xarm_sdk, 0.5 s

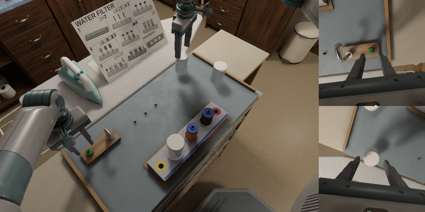R 738 -260 141, 0 0 -100, -24 97 0, 76. L 687 305 101, 0 0 -100, 0 100 0, 43. Base. Camera 304 285 738, 41 -37 -83, -70 -71 -3
right.set_servo_cartesian([738.4, -260.1, 140.6, 180.0, -0.1, -165.9])
right.set_gripper_position(506)
left.set_servo_cartesian([687.4, 304.9, 101.3, -180.0, 0.1, 179.9])
left.set_gripper_position(284)
base.move(0.0, 0.0, 0.0)

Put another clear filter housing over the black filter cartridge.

right.set_servo_cartesian([738.0, -261.1, 107.5, 180.0, -0.1, -165.9])
left.set_servo_cartesian([687.6, 304.4, 101.5, -179.9, 0.1, 179.9])
base.move(0.1, -0.1, 0.0)
